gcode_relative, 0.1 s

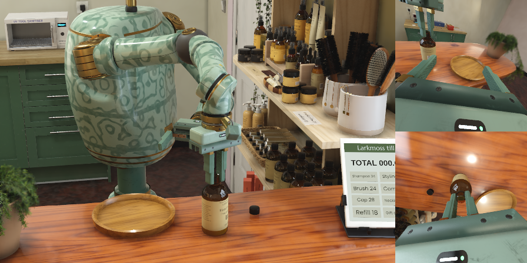R 493 -498 138, 0 -2 -100, -53 -85 1, 20. L 348 -346 132, 4 -99 -13, -100 -4 -1, 110. Camera 930 -1665 698, -36 87 -34, 93 38 0

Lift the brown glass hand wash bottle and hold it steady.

T1 G91 G1 X0.0 Y0.0 Z0.0 A0.0 B0.0 C0.0 S0.0
